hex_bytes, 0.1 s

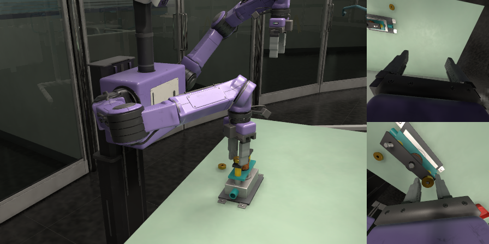R 154 474 961, 0 100 0, 52 0 -86, 37. L 343 216 1314, 0 100 0, 47 0 88, 94. Base. Camera 609, -1 35 94, 100 3 0

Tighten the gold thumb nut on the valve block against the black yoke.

8008008008008007ED9A4800800800800800800000800800800
